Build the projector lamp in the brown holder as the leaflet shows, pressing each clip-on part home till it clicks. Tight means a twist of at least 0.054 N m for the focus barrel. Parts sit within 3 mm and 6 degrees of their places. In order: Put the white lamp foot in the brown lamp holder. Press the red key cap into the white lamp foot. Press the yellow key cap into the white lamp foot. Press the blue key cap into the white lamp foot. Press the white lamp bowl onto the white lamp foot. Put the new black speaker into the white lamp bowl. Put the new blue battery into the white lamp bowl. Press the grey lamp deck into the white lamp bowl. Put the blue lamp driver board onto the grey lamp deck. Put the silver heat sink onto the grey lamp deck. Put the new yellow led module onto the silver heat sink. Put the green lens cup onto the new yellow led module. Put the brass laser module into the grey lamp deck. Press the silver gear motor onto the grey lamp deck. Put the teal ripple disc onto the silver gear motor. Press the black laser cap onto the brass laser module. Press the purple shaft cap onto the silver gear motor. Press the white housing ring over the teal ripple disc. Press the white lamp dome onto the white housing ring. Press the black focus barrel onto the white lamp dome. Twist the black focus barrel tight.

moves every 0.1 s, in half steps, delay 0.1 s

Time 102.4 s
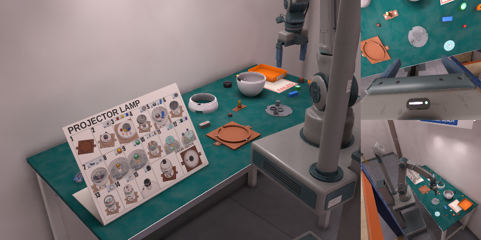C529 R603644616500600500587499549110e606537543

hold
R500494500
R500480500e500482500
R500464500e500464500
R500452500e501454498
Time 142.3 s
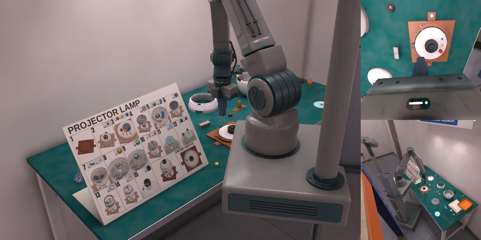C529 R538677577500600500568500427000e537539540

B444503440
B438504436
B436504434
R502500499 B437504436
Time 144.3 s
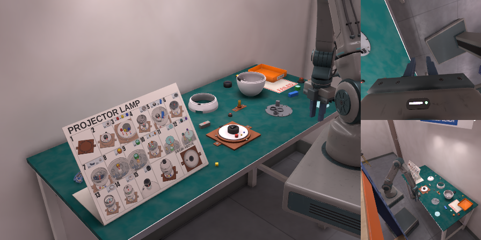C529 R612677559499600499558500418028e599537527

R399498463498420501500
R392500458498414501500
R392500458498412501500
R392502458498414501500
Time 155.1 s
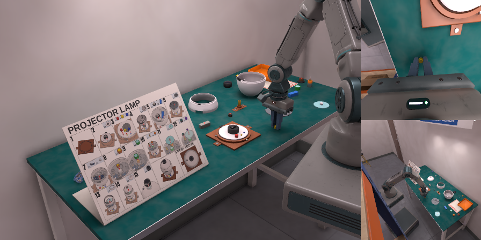C529 R584695582500600501436499577012e610559549

R462450482498502501500
R436446471
R418448461499504498500
R403456455499504498500
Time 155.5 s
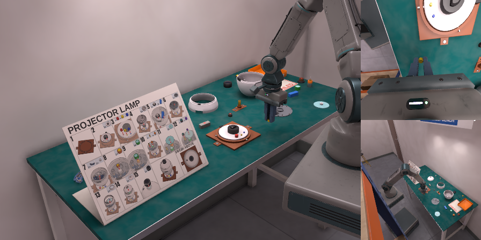C529 R572684576500600501437500578012e605551543

R397466454500504500500
R405484458500504500500
R419500462500504500500
R443520474
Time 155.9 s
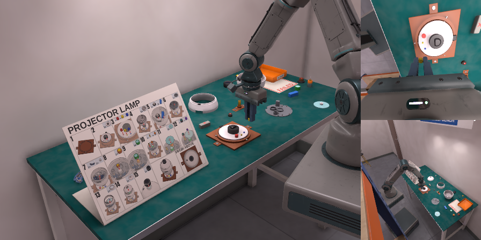C529 R553680567501600501439500580012e592548538

R468532485
R488536494
R497530500
R500516500
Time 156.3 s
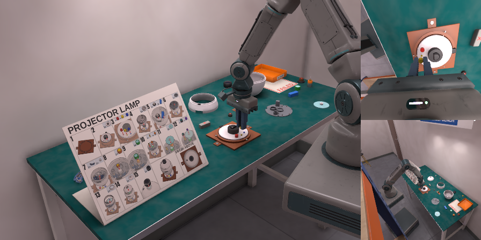C529 R548686565500600500440500580012e586553541

R502506499500502500500
R500500500
hold
hold
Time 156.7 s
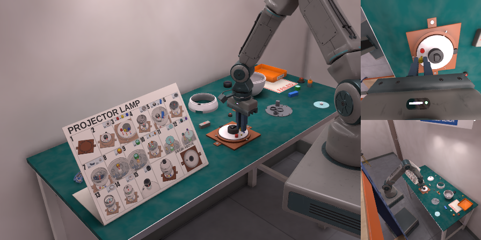C529 R548687565500600500440500580012e585553541

R502504503
R504512505
R504520505
R501522502
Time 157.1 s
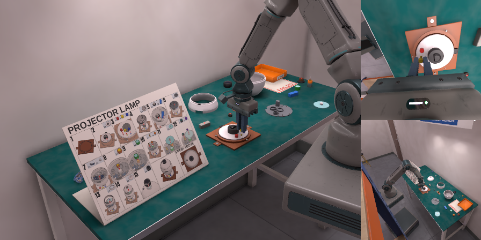C529 R549689566500600500440500580012e585555542

R500520500
R500514500
R500512500
R500510500
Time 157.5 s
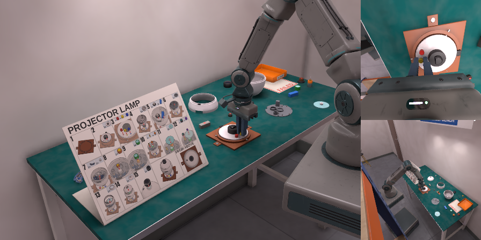C529 R549693566500600500440500580012e583557543

R500510500
R501510502
hold
hold
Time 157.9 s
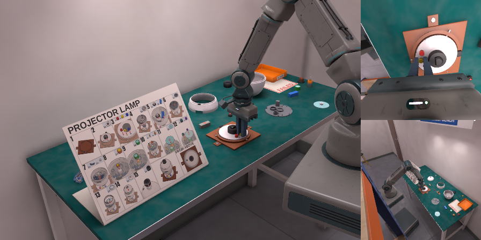C529 R549693566500600500440500580012e583558544

R501508502
R501504502
R501502502
hold
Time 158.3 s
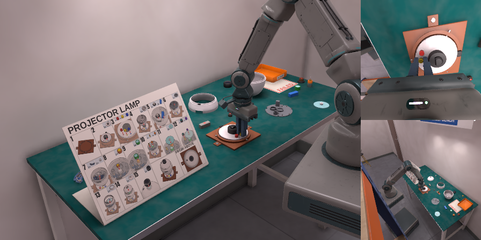C529 R549693566500600500440500580012e583557544

hold
R501500502500500500510
R501500502500500500504
hold
hold
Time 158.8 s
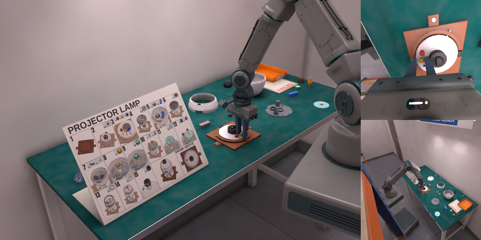C529 R549693566500600500440500580016e583558544

R500492500
R499476498
R497460500
R495446497
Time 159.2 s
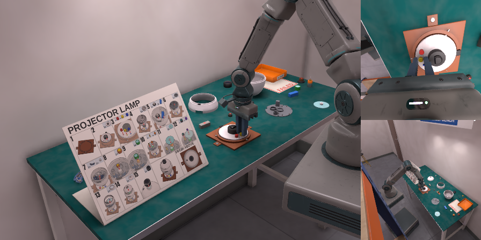C529 R549690566500600500440500580016e585555542

R475446492498498501500
R445458482495496504500
R413478475493494508512
R393494468492494509500
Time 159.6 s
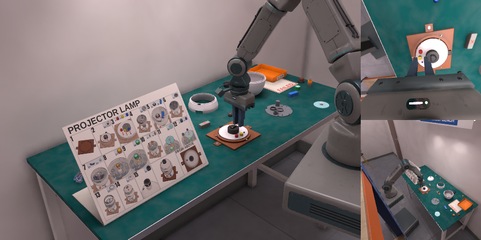C529 R538680563497600498438500579016e585551539

R390512465492494509500
R400526467495494509500
R418534474495494509500
R435532480495496507500
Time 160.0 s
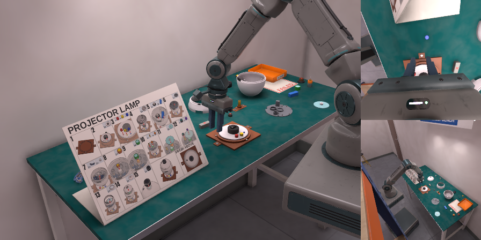C529 R519683557492599493435500576028e575559542

R452528485497496505500
R466520489
R479512493e492518509
Re501510507
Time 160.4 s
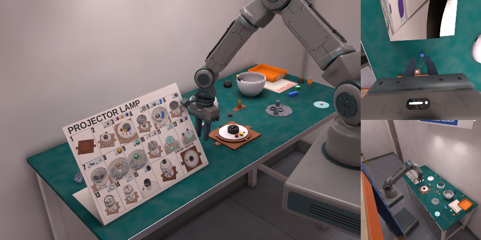C529 R510689554489599491433500575028e571565543

hold
hold
hold
R500516500498500501500
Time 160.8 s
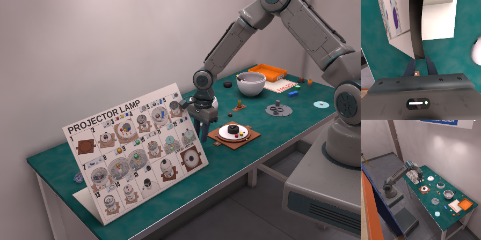C529 R509689554489599491433499575028e571565544

R500530500
R500536500
R500530500
R500522500
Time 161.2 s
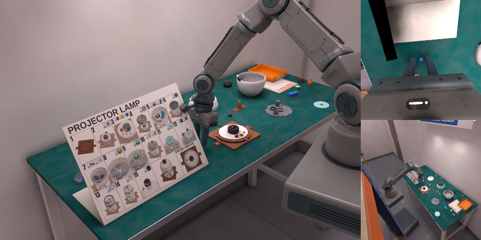C529 R509695554489599490433500575028e569570546

R500514500
hold
R500502500
R500500500500500500472
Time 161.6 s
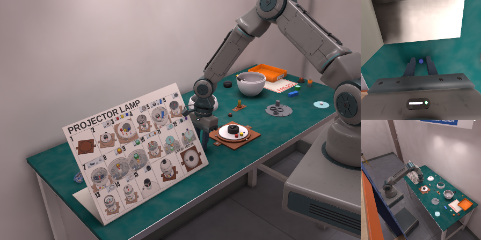C529 R509697554489599490434500575028e568571546

hold
hold
hold
hold
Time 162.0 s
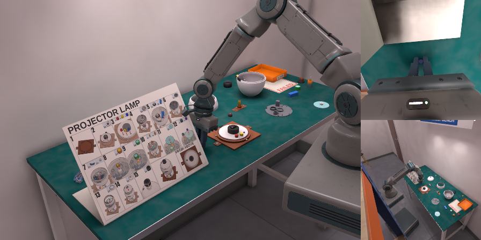C529 R509697554489599490434500575012e568571546

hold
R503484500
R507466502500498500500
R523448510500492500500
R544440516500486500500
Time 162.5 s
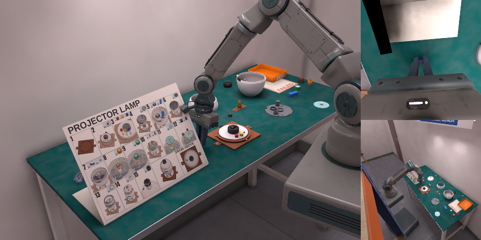C529 R511691555489599490432500573012e572567545

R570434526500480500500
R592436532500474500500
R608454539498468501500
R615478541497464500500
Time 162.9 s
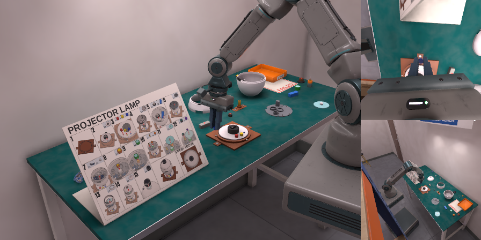C529 R529679561490599489420499559012e591557546

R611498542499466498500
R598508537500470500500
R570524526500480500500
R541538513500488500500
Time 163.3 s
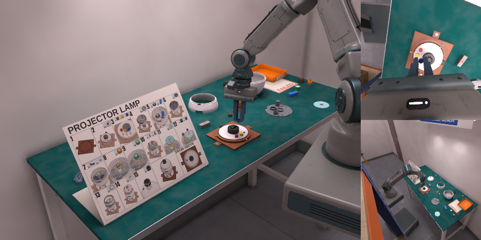C529 R549680569493599487409499541013e606559549

R516540508
R507532502
R500518500
hold
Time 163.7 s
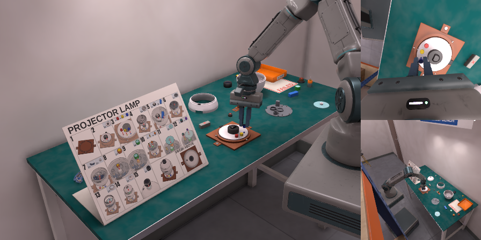C529 R551687570493599487408499539012e606563552

hold
hold
R501506502501500504500
R502512503502500509500
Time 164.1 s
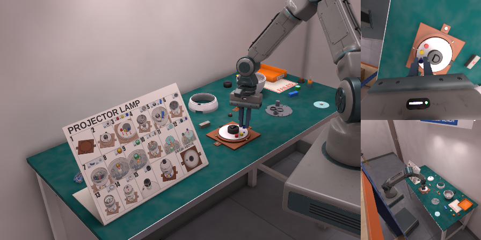C529 R551687570493599487408498539012e606563552

R501516502502500509500
R500520500
R500520500
R500516500
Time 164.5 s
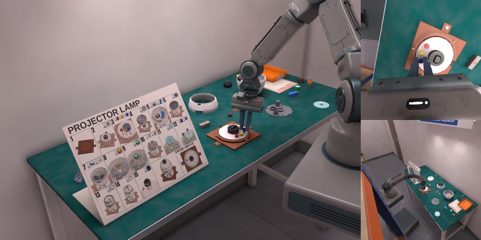C529 R552691570489599488408494539012e607565553

R500510500
R500510500
R500512500
R500514500
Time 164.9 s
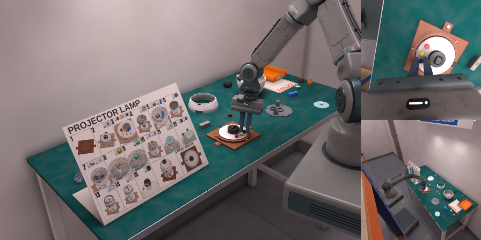C529 R551692570489599488408494539012e607566554

hold
hold
R500510500
R500506500
R500504500
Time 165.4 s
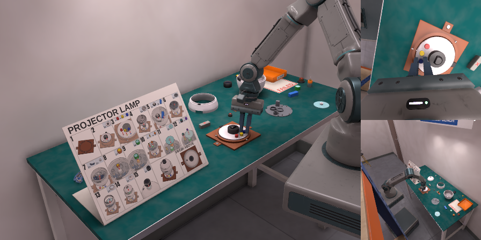C529 R551692570489599488408494539012e607566554

R500502500
hold
hold
R501502502500500500510
R501502502500500500505
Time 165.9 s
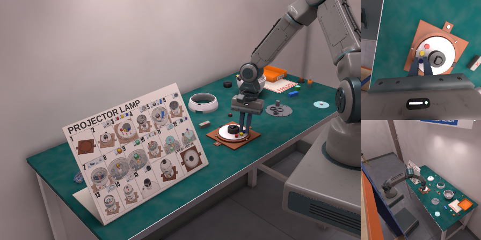C529 R552693570489599488408494539022e607566554

R500500500
hold
R500490500
R500476500
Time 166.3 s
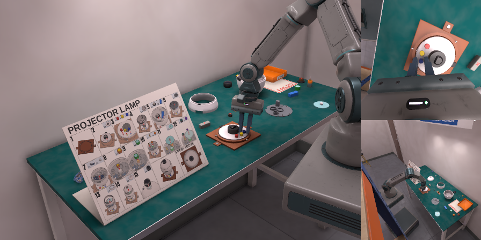C529 R552692570489599488408494539017e607566554

R500462500
R500452500
R500456500500500500540
R500470500500500500540
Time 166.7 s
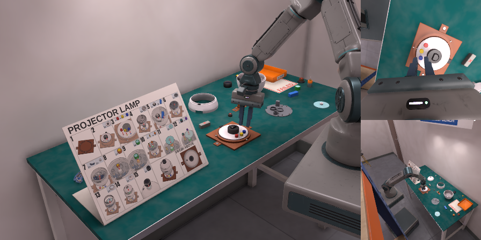C529 R552683570489599488408494539034e610560550

R499486498499500498540
R499494498499498498527
hold
hold
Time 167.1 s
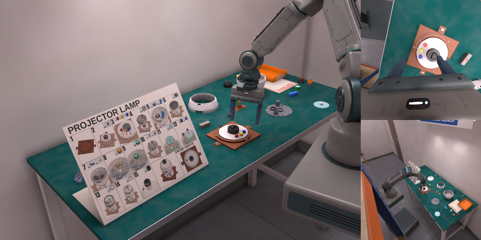C529 R552681570490599488408495538084e610559549

hold
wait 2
B504500498
B514500493
B529500484
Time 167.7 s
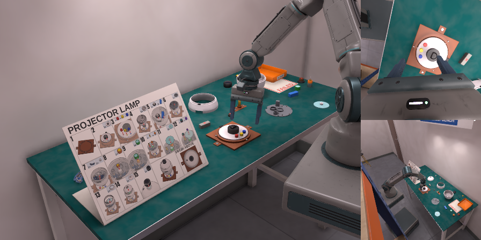C529 R551681571489599488408495539084e609559551

B543499477
R498502504 B554499471
R500500503500502500500 B559498469
B559498469
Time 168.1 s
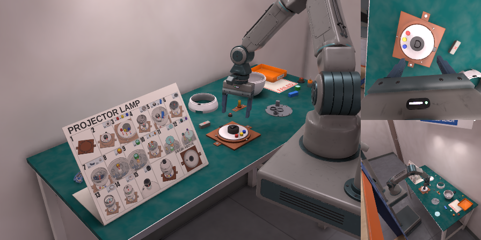C529 R543681590488599489411495546084e599559564

B554498472
B545499478
B532499485
B516500493
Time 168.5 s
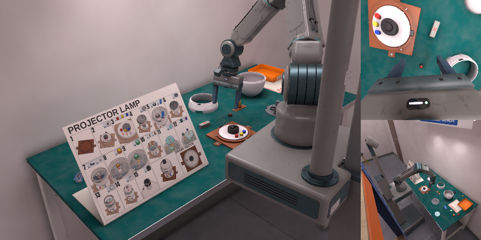C529 R536681607488599489415495553084e591559577

hold
R501498496
hold
hold
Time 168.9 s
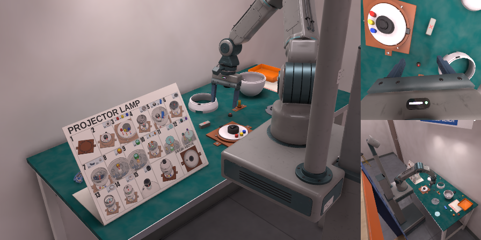C529 R536681607488599490415495553084e590559578

hold
hold
R505494510500510500500
R511488521501524499500
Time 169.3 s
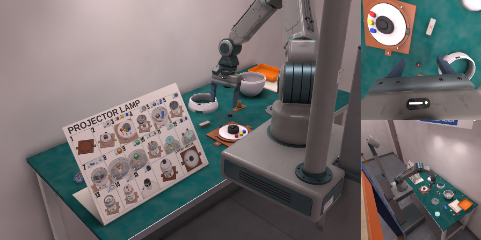C529 R536680608487599490418495557084e590559578

R520482532501538499500
R524478541501550499500
R532472554503564497500
R538470562501574496500
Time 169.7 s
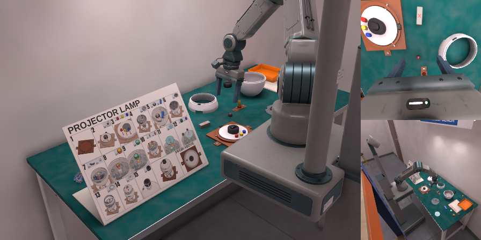C529 R542675618486599497447495585084e590555575

R540470566500580494500
R543472566500582494500
R543474566500582494500
R541478565500582494500
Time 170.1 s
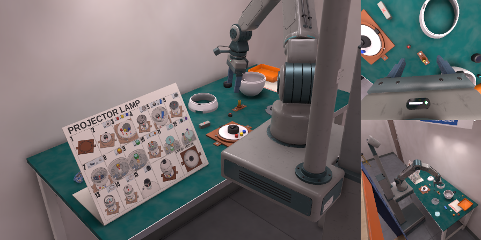C529 R550670630489599503497497600084e586552573

R541484565498582496500
R540490566498582496500
R543496566496582496500
R541502565496582496500
